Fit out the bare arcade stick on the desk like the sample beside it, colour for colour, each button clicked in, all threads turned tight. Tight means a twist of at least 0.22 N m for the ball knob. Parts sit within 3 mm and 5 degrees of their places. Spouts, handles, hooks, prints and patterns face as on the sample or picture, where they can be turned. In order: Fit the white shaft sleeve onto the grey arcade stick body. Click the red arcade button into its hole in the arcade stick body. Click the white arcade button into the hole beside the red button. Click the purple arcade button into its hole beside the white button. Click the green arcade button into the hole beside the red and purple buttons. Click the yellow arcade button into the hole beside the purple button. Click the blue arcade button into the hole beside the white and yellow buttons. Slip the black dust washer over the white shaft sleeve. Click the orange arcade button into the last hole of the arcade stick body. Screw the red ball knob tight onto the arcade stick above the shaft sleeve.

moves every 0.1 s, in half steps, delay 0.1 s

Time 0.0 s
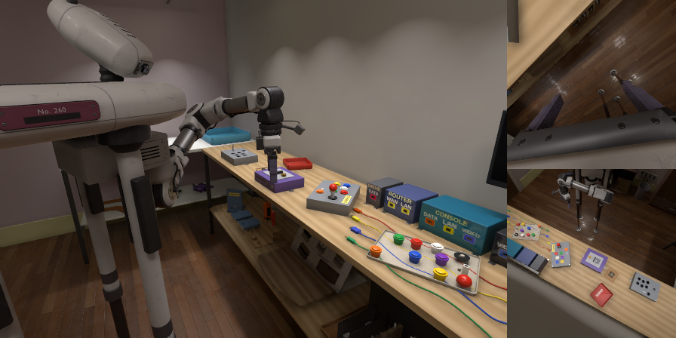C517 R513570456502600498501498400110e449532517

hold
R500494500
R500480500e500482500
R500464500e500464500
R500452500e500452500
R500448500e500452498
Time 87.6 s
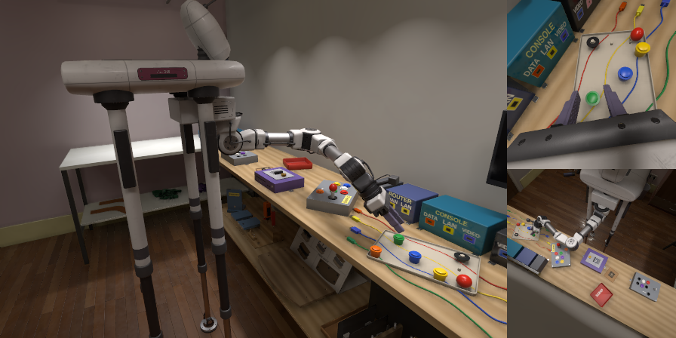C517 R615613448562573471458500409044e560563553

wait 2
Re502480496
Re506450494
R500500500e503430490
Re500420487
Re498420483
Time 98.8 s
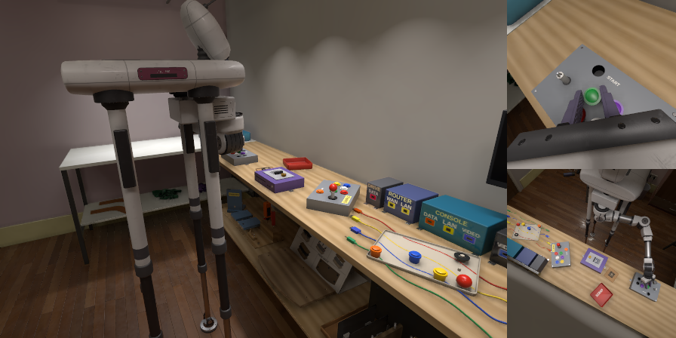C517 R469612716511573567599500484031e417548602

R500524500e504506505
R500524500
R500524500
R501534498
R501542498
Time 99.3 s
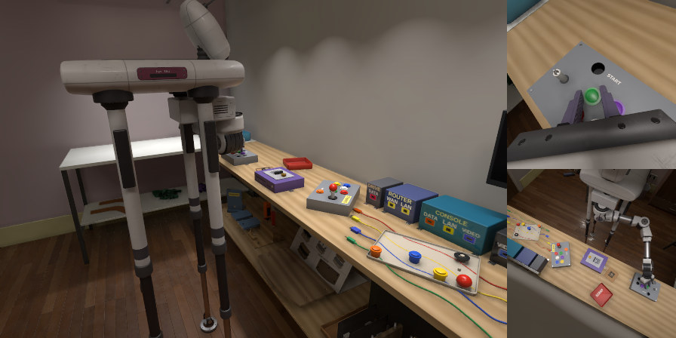C517 R469615716511572569599500484031e418550602

R501548498
R501550498
hold
hold
R500538500
R500526500
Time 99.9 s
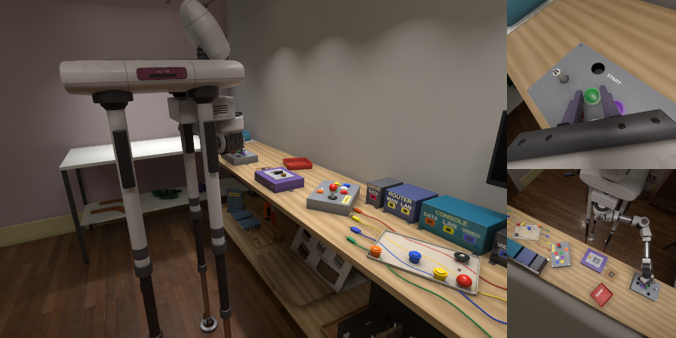C517 R469615716512570570599500484031e417551602

R499516497492498502500
R501508498
R500502500
R498498499496498503510
R498496499497500501506
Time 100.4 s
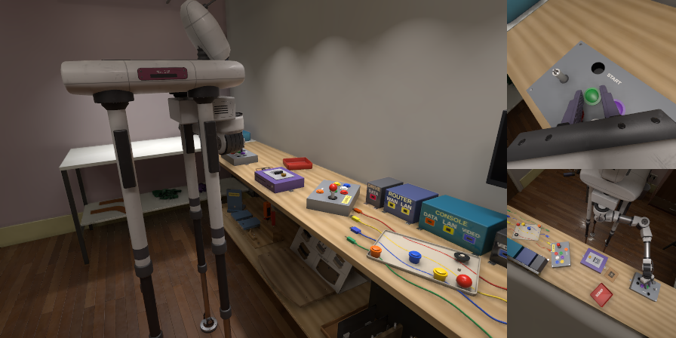C517 R469615716511572568599500484031e417550602

hold
hold
hold
hold
hold
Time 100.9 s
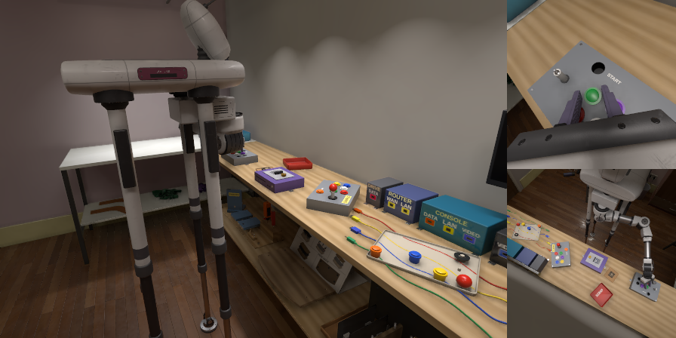C517 R469615716511573567599500484037e417549602

hold
hold
R504486497
R509470491
R531454471500506500500
R551448452500514500500
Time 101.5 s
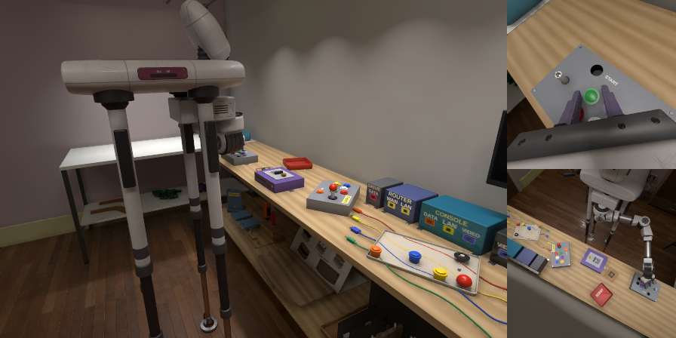C517 R470611714511573567599500484037e417547602

R567442438500518500500
R571444431500518500500
R575448429500518500500e495456484
R575456424500520500500e499458486
R577464421498520499500e499462486
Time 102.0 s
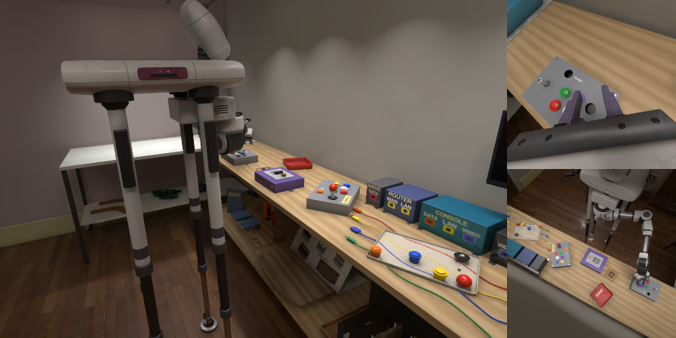C517 R488597698521573565595500469037e414537597

R577472416498520499500
R576478414500520500500
R574486413500518500500
R575492411498518499500
R576496409498520499500e501516507
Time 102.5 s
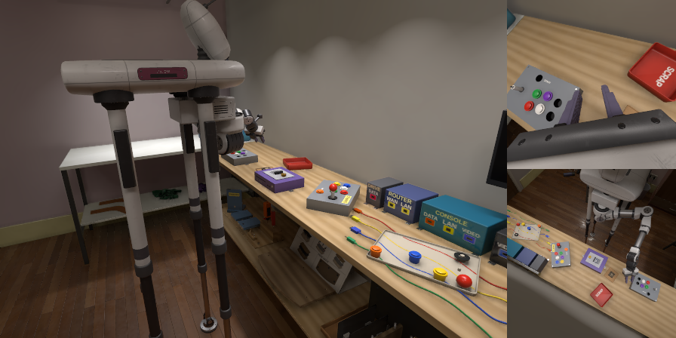C517 R508590676532573561588500453037e414529594

R576498409500520500500e502526513
R573500410500520500500e512516516
R573500410500518500500e520500518
R572500407500518500500e525496520
R572500407498518499500e531496523
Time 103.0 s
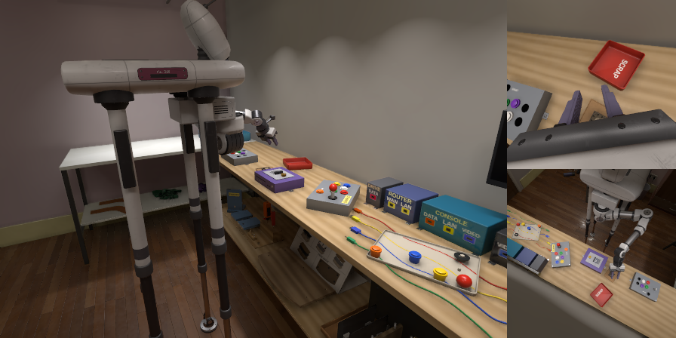C517 R527590652542573554579500439037e417532597

R571500406498520499500e535494523
R569502405500520500500e540496526
R567502404500520500500e546496529
R565500403500518500500e554496531
R564500403500518500500e558496531
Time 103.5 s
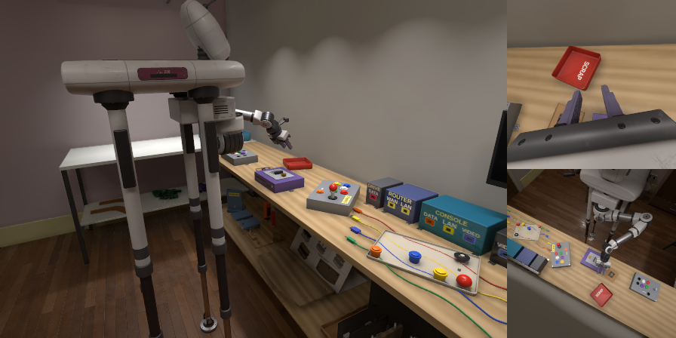C517 R546590628550573546567500426037e426531604

R565500401500520500500e565496531
R564500403498520499500e573498530
R560500401498518499500e575494529
R558500400500518500500
R558500397500520500500
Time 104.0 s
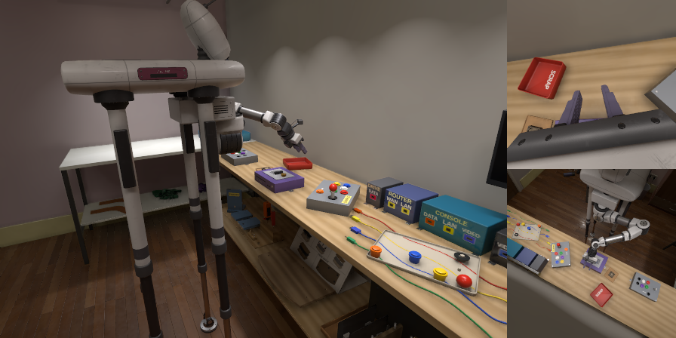C517 R562590603557573537555500416037e444529612

R558500397500520500500
R553500397500518500500e600494513
R553500397500518500500e606490505
R552500394498520499500e605492499
R550500395498520499500
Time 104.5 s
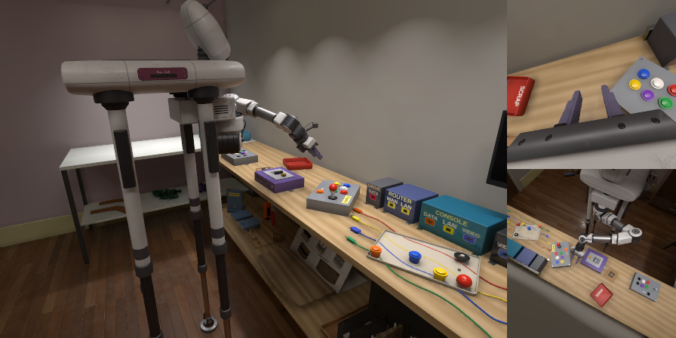C517 R577590576563573527540500408037e470528616

R548500394500518500500
R548500394500518500500
R546500393500518500500e609496470
R544500392500520500507e604494463
R543500391500520500500e601496456
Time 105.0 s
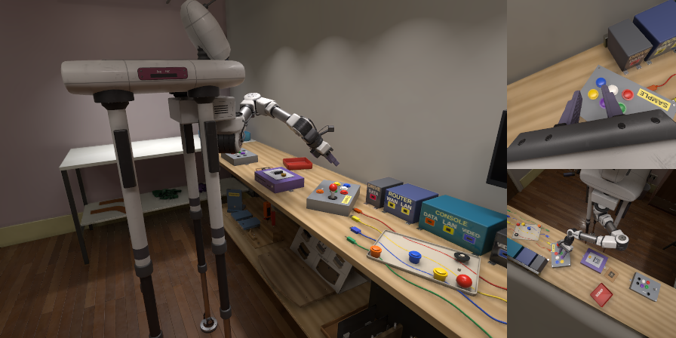C517 R588590551566573518526500403037e498528612

R541500390500520500500e597504454
R538500391500518500500e594504448
R536500390500518500500e589504444
R535500387498518499500e582506440
R535500387498520499500e577508437
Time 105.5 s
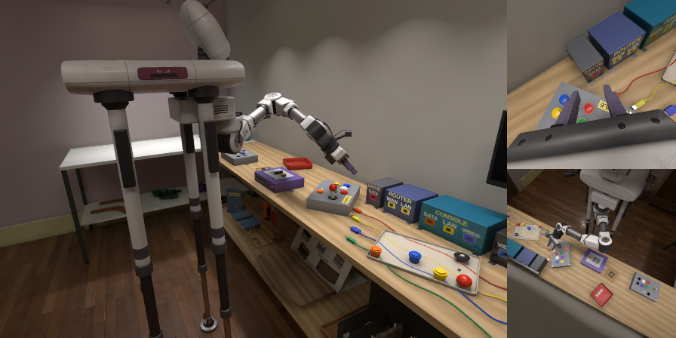C517 R600590520568573505507501400044e523528599

R533500388500520500500e573508432
R531500387500520500500e567508429
R529500386500518500500e563508425
R528500388500518500500
R527500387500518500500
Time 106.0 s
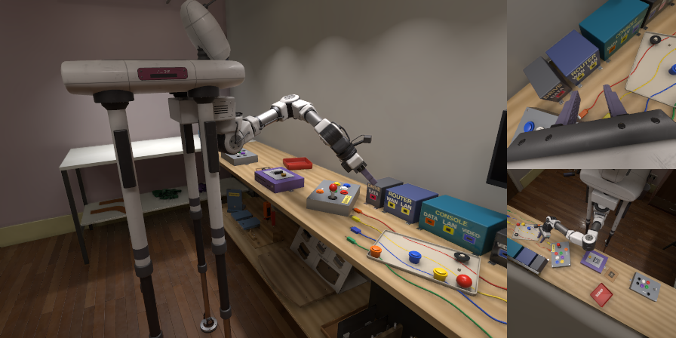C517 R608590490568573494491500400044e542530580

R527500387498520499500
R527500387498520499500
R527502387498520499500
R525506386500518500500e534514412
R523510385501518498500e528514413
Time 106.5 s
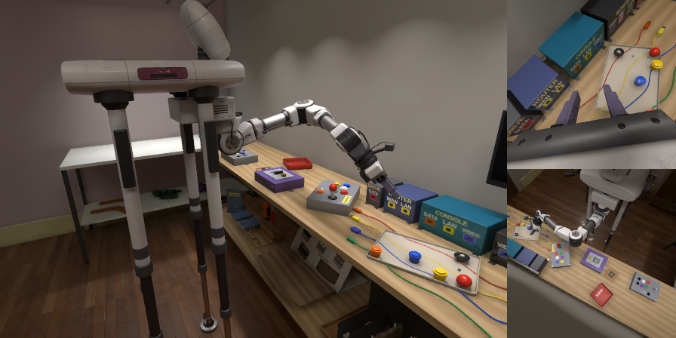C517 R616591461565574482474500404044e555534560

R522514387501520498500e525520411
R521522389498520499500
R517530391498520499500
R515538392498520499500
R514544394500520500500
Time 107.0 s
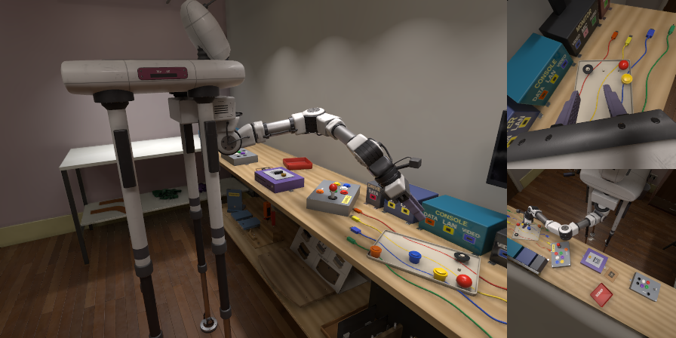C517 R621596432562573471458500409044e561541537

R511552399500518500500
R509556407498518499500
R508554418498516499500
R506546446498510499500
R503534474
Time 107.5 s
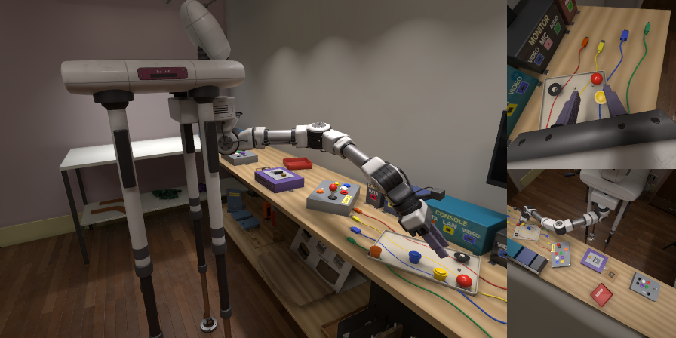C517 R624610408556574462444500417044e561552515

R503520495
hold
hold
hold
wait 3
R496508500
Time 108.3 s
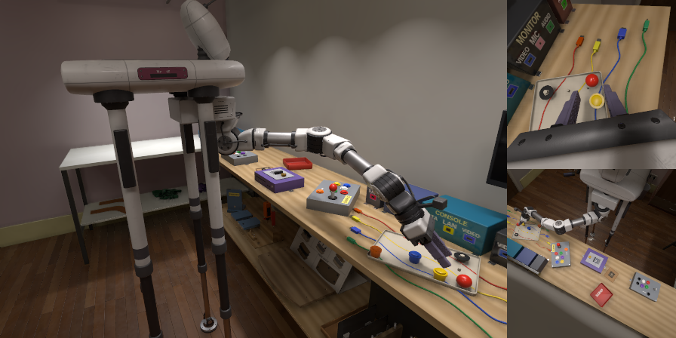C517 R624613406556573461444500417044e561556512

R492518498
R492528498502502501500
R496530498
R500528500
R500522500
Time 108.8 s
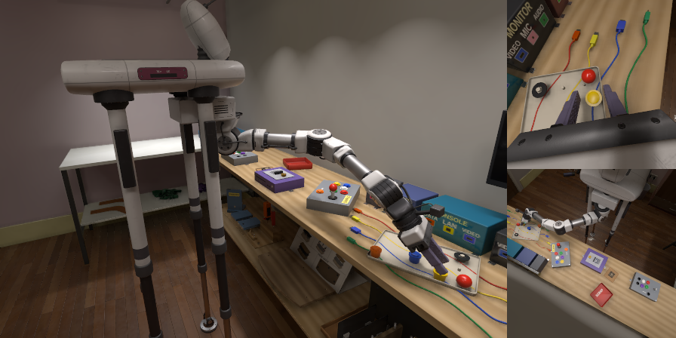C517 R623619406556574461443500418044e561558511

hold
R500504500e499496502
Re499492502
R500500500500500500460
R498500499500500500460
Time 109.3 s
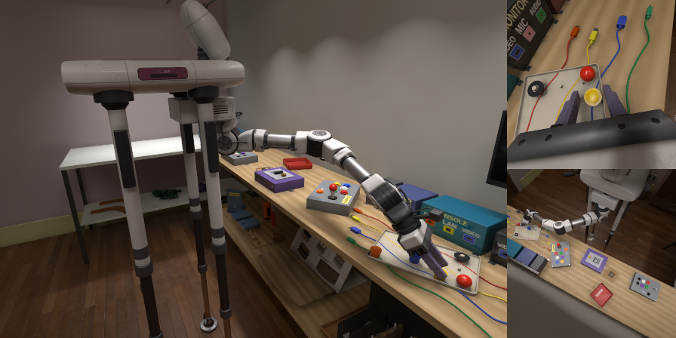C517 R623621406556573461443500418044e560559511

R500500500500500500460
R500500500
R500500500500500500466
R500500500
hold
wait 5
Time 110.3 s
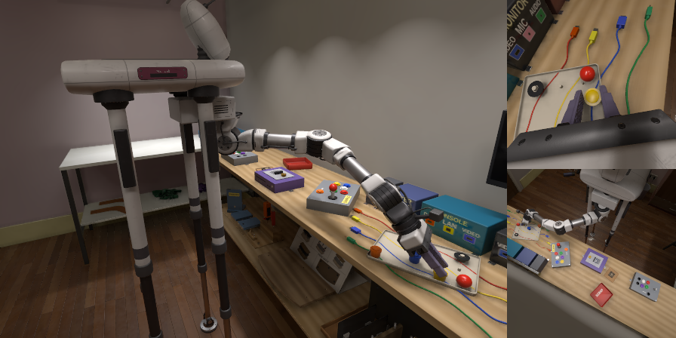C517 R623621406556573461443500418031e560559511

R500482500
R500464504500498500500
R498444529500494500500
R498436558500488500500
R499436586500482500500
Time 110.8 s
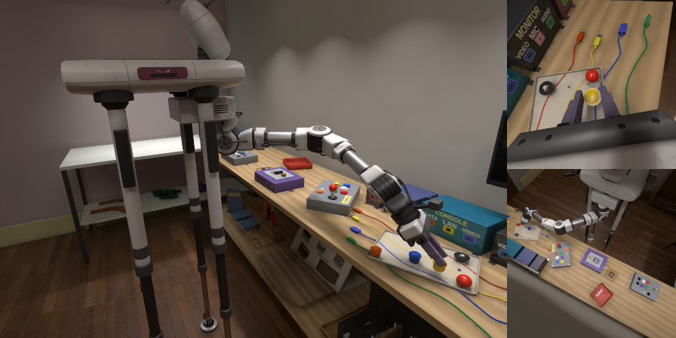C517 R622613409557573463445500416031e561555513

R498446601500478500500
R496456609500478500500
R494462613500478500500e494456588
R490468615502476501500
R487474618502476501500
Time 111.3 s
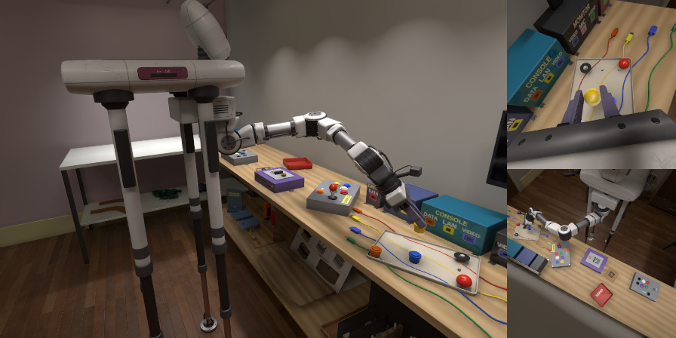C517 R621600436563573474462500408031e562544535

R484480619500476500500
R483488620500476500500
R480492621499476502500e472476582
R479496620501476503500
R479498620502476501500
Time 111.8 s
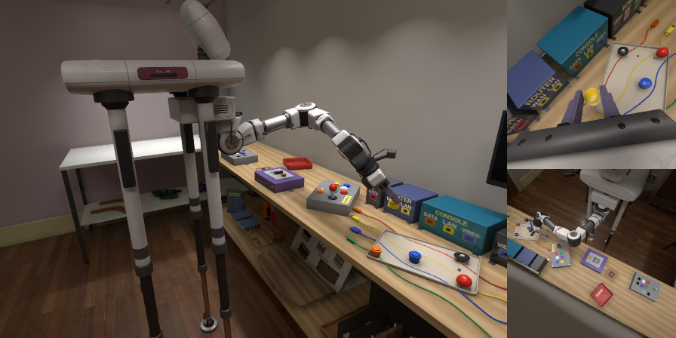C517 R617596463567573486480500402031e556537557

R477502619500476500500
R477502619500476500500e456486578
R475500618500476500500e451482574
R473500617502476501500e448484572
R471502618502476501500e443490572
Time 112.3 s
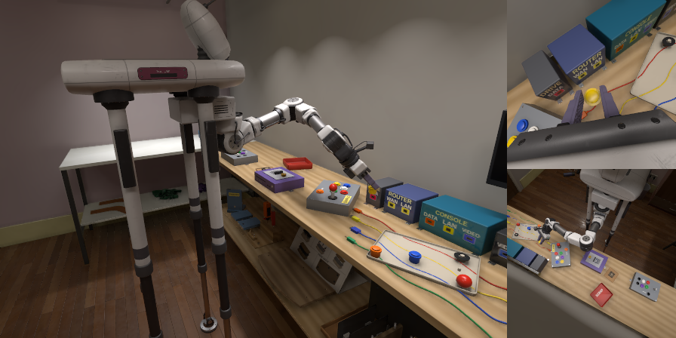C517 R610596497569573502503500400031e545533578

R469502617500476500500e438488569
R467500616500476500500
R464498614499478502500
R462500613501478503500
R460500612502476501500e422486553
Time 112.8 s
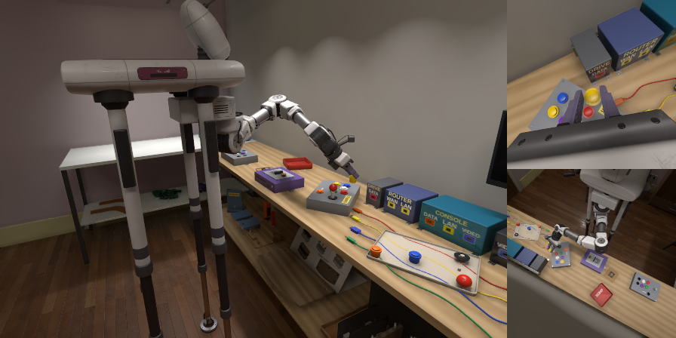C517 R601596527566573516523499403031e528530596

R458500612500476500500e417488549
R456500612500476500500e411492548
R454500611500476500500e409516551
R452500610502476501500e407534550
R450500610500478500500
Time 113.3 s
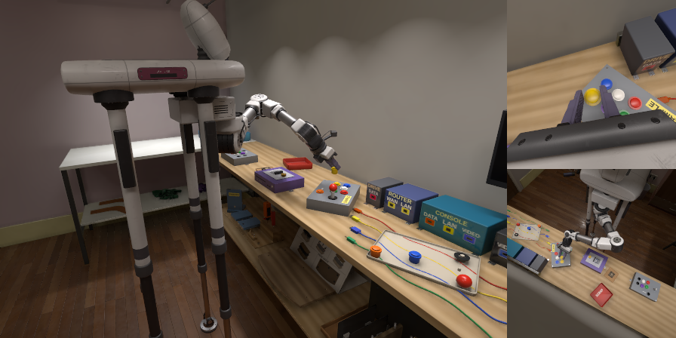C517 R589596556562573529543500410031e506530610

R449500609500478500500
R445500607500476500500
R443500606502476501500e398494513
R441502605502476501500e400490505
R438500603500476500500
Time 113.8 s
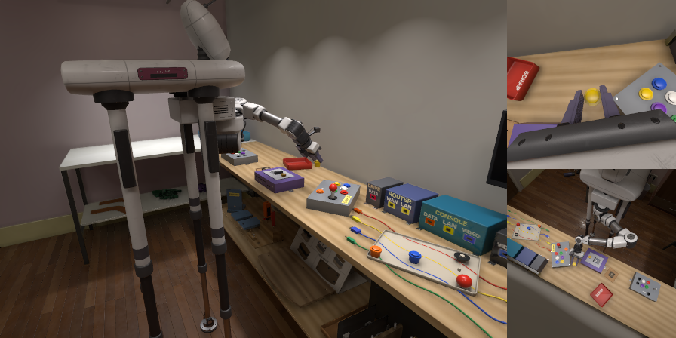C517 R576596582555573540559500419031e479533617

R436500602500476500500
R434500601500478500500
R434500601500478500500e407498482
R431500599500476500500e412494478
R430500596502476501500e417494476
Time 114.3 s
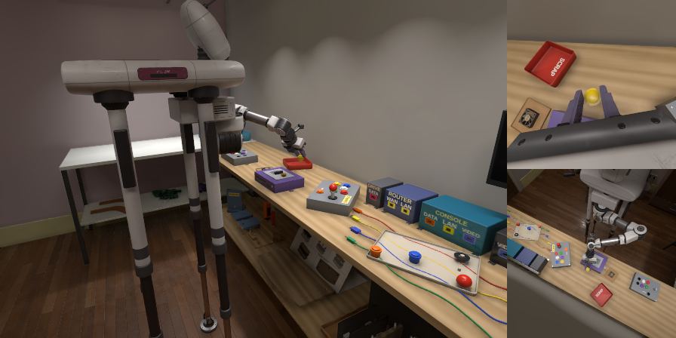C517 R558596611545573551576500435031e453533615

R428500595502478501500e424500473
R427500595500476500500e427502472
R423500593500476500500e430502469
R423500593500476500500e439502470
R421500592502478501500e446500469
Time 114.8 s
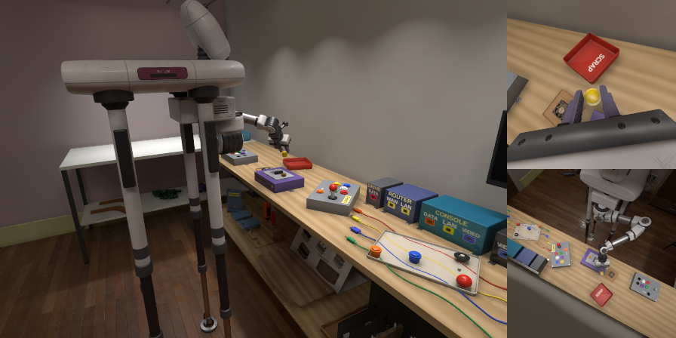C517 R540596633534573559587500450031e433533608

R422500590500478500500e450504471
R420502589500476500500e460502474
R420502589500476500500
R419502588502476501500
R417504587500478500500
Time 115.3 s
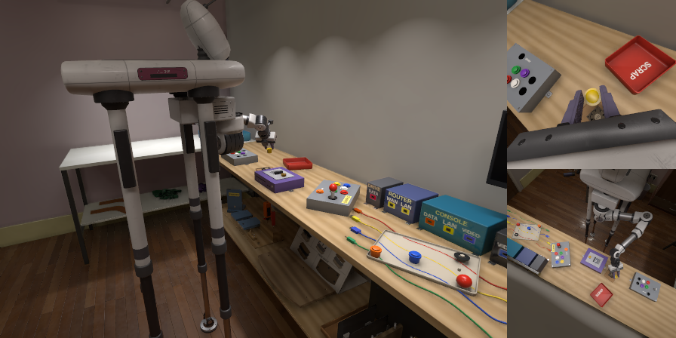C517 R517596658520573565596500471031e421534601

R415508586500478500500
R414512583502476501500e482508488
R414516581502476501500e487506491
R413516578500478500500
R414518572500478500500
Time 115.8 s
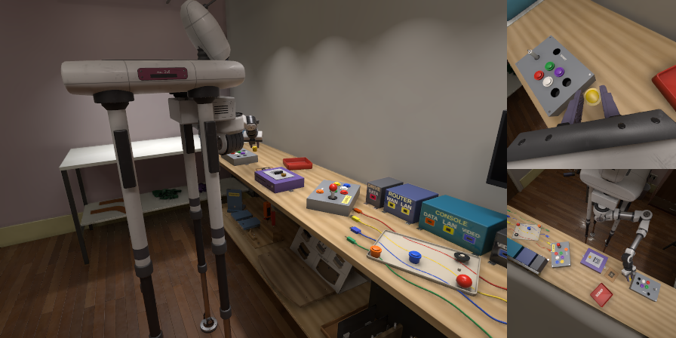C517 R495599680506573568600500491031e415536597

R423520563502480501500
R447522544502486501500
R471522525500492500500
R488514509
hold
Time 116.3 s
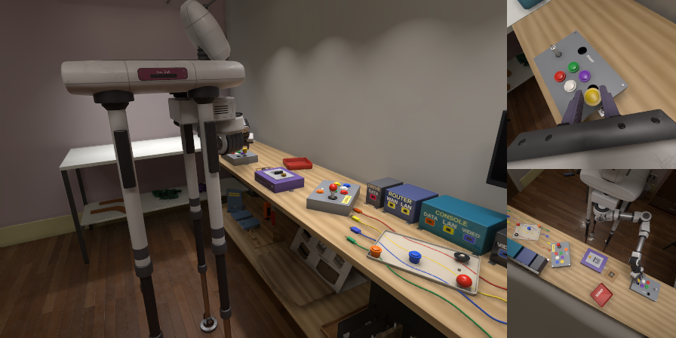C517 R480604691498573568600500504031e413541597

hold
R500500500
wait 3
R499508511
R499516522
R500520530
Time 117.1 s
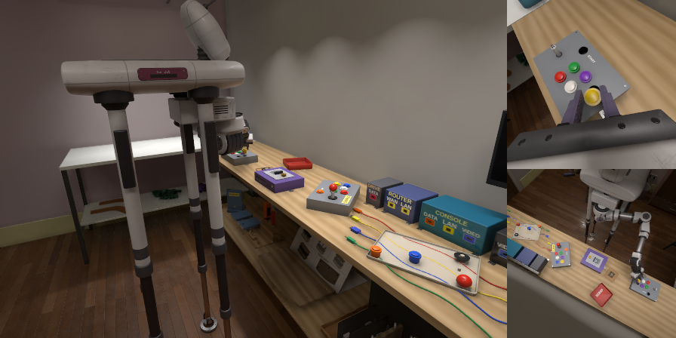C517 R480606693497573568600500504031e413542597

R501520528
R499518518
R500516509
R499514502
R500514500
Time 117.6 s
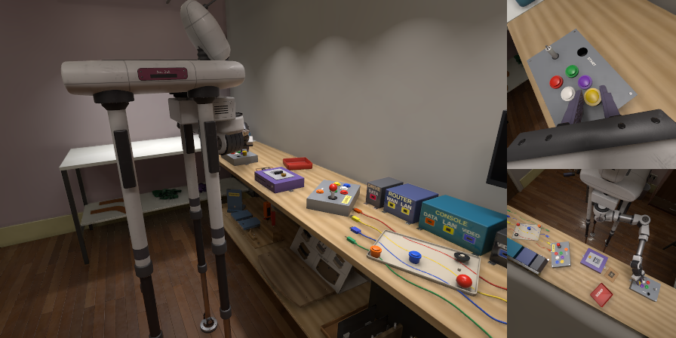C517 R480611698497573568600500504031e416546600

hold
R500504500
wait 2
R500510500
R500520500e504506505
R500526500
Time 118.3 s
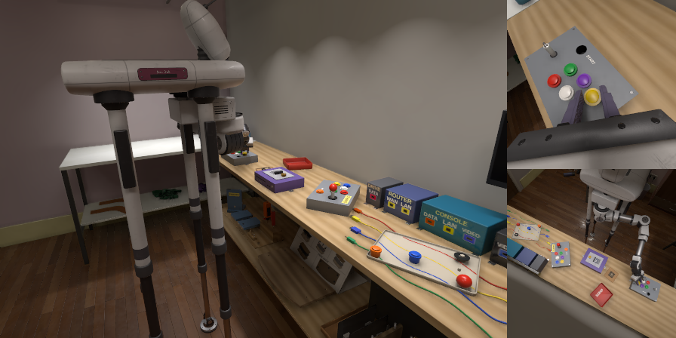C517 R480612698497573568600500504031e416548600

R500524500
R500528500
R500536500
R500546500
R500552500
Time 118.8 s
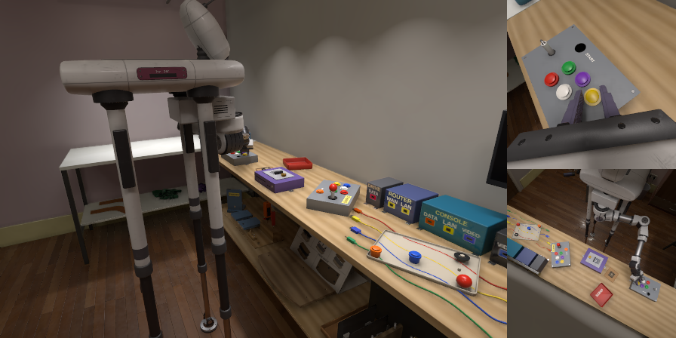C517 R480615698497571570600500504031e416549601

R500554500
hold
hold
R500540500
R500528500
R500518500
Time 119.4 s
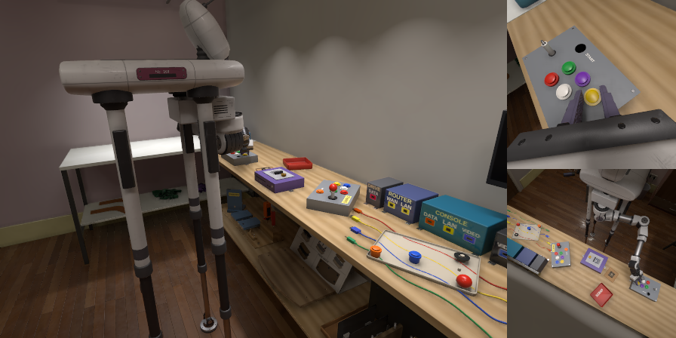C517 R480615698497570571600500504031e416550601

R500510500
R500504500
R500498500497500501510
R500498500498500499506
hold
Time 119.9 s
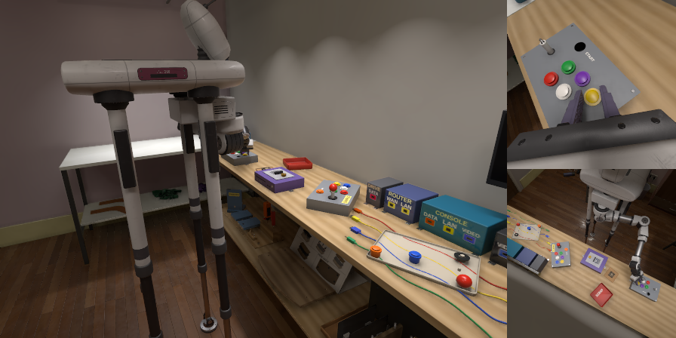C517 R480615698497573569600500504031e416549601

hold
hold
R500500500
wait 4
R504486497
R512470491500502500500
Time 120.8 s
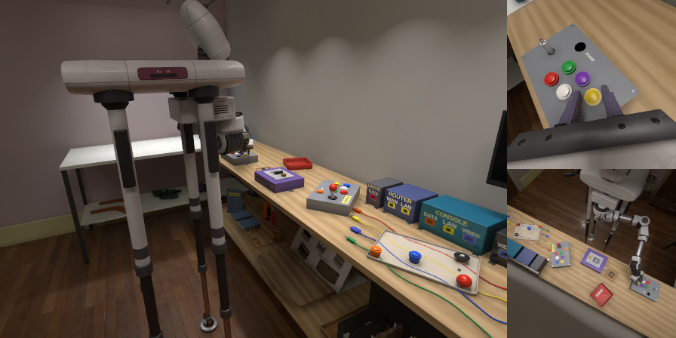C517 R480615698498573568600500504037e416549601

R534458471500510500500e502468496
R559458450500516500500e501460494
R577458437500520500500e503462495
R583460431499522502500
R585466426499524502500
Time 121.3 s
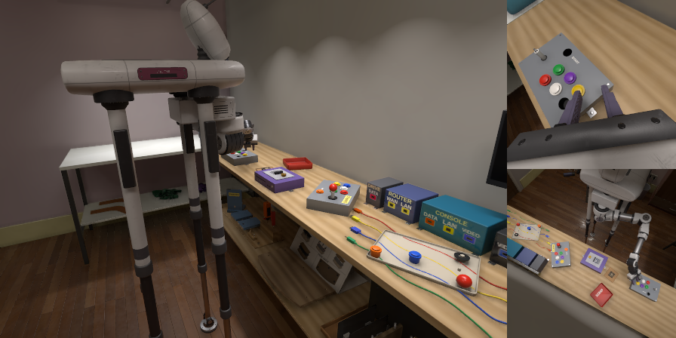C517 R491605689504573568600500494037e416541599

R585470423500524500500
R582478419498524499500
R583482417498524499500e514484508
R582488415500524500500e521484511
R580492414500522500500e525488516
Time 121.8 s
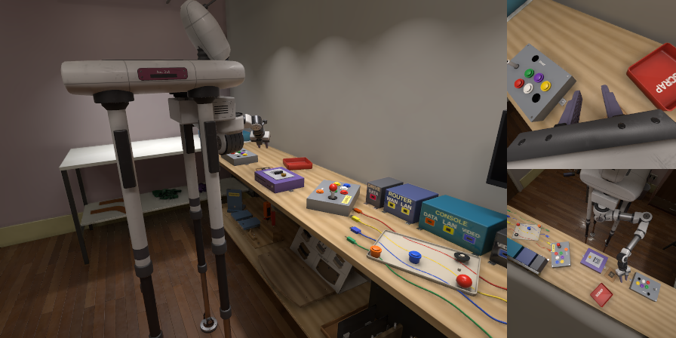C517 R512598669518573566596500473037e419536600

R579496413500522500500e531492519
R577498412500524500500e533496520
R578500410498524499500e538498523
R578500410498522499500e545500526
R576500409500522500500e553498528
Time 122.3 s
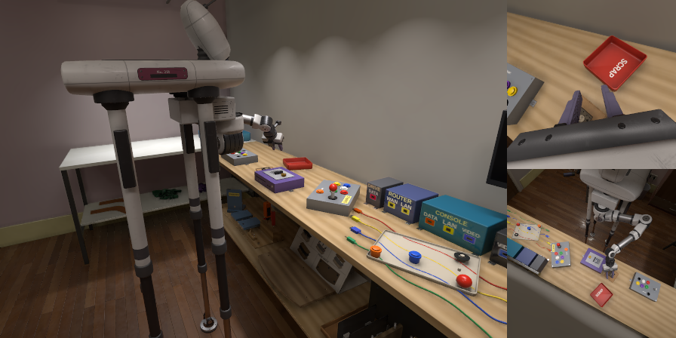C517 R531596648530573561590500456037e427534605

R574502408500524500500e556500528
R572500407500524500500e558500527
R572500405500524500500e565500526
R568500403500524500500e571500524
R566500402498524499500e577500521
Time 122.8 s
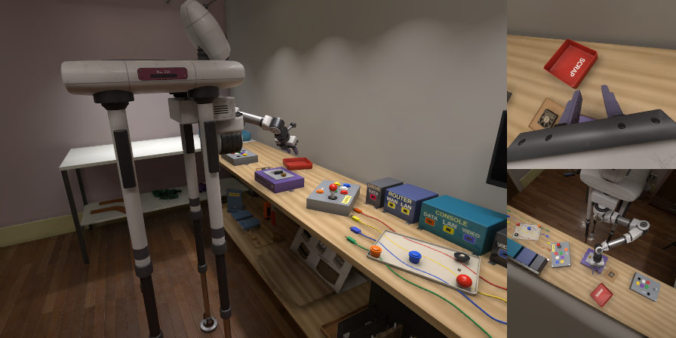C517 R551596625542573554579500438037e442534612

R565500401498522499500e580500520
R563500400500522500500e585502519
R561500399500524500500e592500511
R559500398500524500500
R556500396500524500500
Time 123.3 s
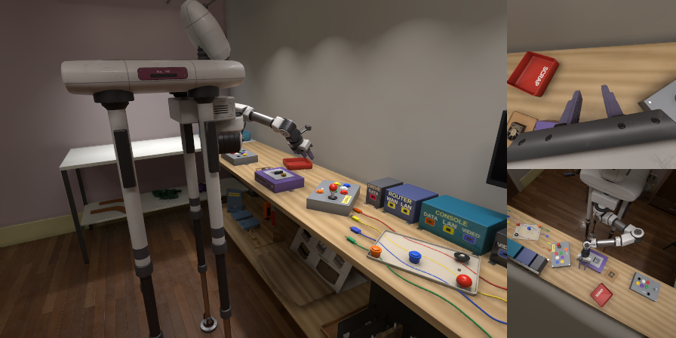C517 R570596596553573543563500422037e464534617

R554500395500522500500
R552500394500522500500e600500492
R551502391498524499500e600498483
R549502392498524499500
R547500391500524500500
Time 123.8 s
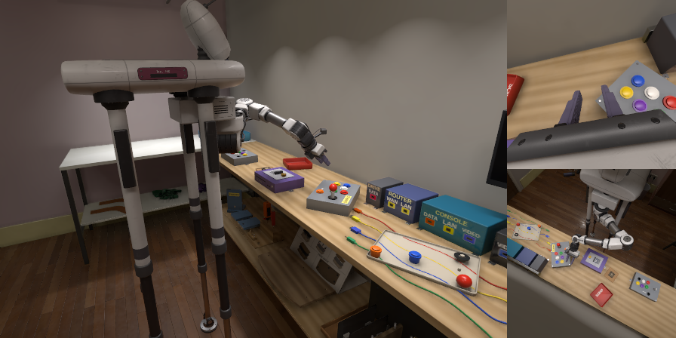C517 R583596572560573533547501412037e490534616

R545500390500524500500
R542500388500524500507e593502462
R539500389500522500500e592502456
R537498388500522500500e587502452
R535500387498524499500e581504446
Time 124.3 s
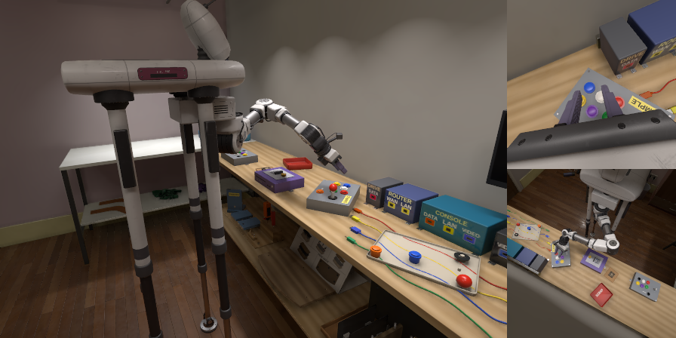C517 R595597543565573519528501404037e515535607

R532500385498524499500
R530500385500524500500
R528500384500524500500
R527500385500524500500
R525500386500522500500e562508431
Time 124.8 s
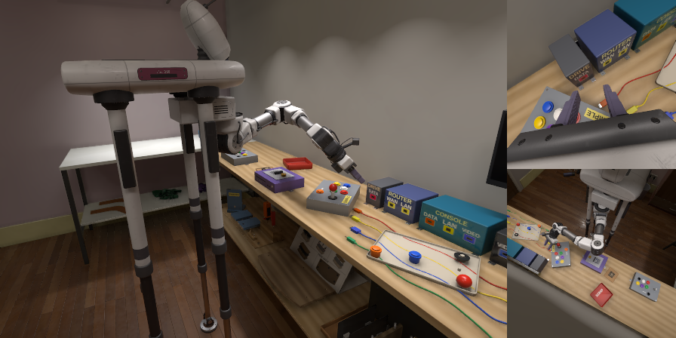C517 R604597511568573504505500400044e535537592

R523500385500522500500e558504427
R522502383498524499500e551506425
R522504383498524499500
R519506383500524500500
R517508384500524500500
